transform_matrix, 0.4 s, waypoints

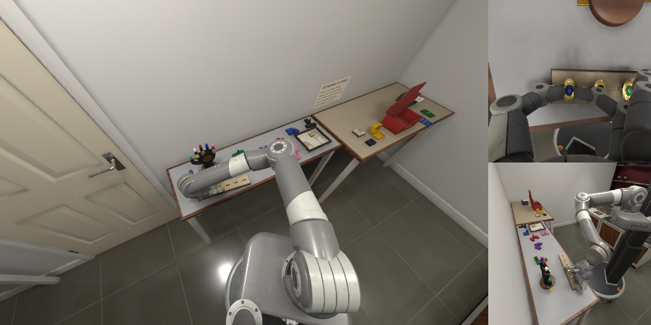R 395 499 39, 33 12 -94, 50 -86 6, 12, tips 0 -19 158, 30 112 168, 0 16 160, -30 115 165. Camera 11 172 952, 57 12 -82, 20 -98 0
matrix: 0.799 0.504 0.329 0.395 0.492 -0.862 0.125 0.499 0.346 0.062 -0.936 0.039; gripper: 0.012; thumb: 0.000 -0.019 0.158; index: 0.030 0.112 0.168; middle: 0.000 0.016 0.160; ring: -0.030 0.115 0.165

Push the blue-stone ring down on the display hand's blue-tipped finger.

matrix: 0.782 0.505 0.365 0.400 0.484 -0.861 0.155 0.498 0.392 0.055 -0.918 0.085; gripper: 0.000; thumb: 0.000 -0.011 0.154; index: 0.030 0.113 0.166; middle: 0.000 0.003 0.153; ring: -0.030 0.113 0.166
